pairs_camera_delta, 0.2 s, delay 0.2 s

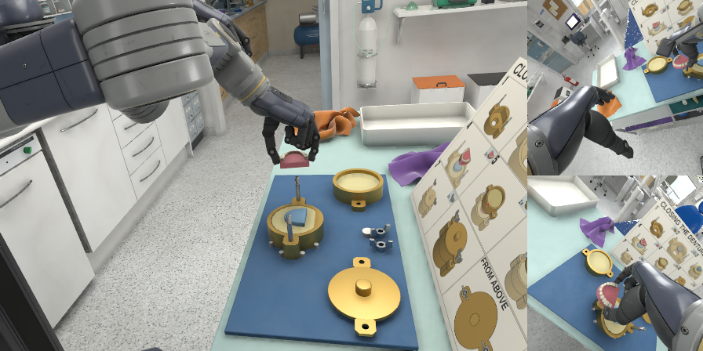R 56 -36 700, 11 88 47, 99 -8 -7, 32, tips 15 14 124, 15 78 125, 6 45 63, -10 42 56, -22 41 51. L -96 -253 849, 11 88 47, -99 13 -1, 96, tips 15 12 123, 21 -106 124, 4 -106 125, -13 -107 122, -28 -104 102. Base. Camera 433, -11 -87 -47

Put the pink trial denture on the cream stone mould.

R: position x=-1 y=+14 z=-28 rotation rx=-3.2 ry=-27.9 rz=-14.8 grip=-15 thumb thumb_x=+1 thumb_y=+12 thumb_z=-2 index index_x=+1 index_y=-11 index_z=-1 middle middle_x=+0 middle_y=+0 middle_z=+0 ring ring_x=+0 ring_y=+0 ring_z=+0 little little_x=+1 little_y=-1 little_z=+0 | L: position x=+0 y=+0 z=+0 rotation rx=+0.1 ry=+0.0 rz=+0.0 | base forward=+0 left=+0 turn_left=+0.0
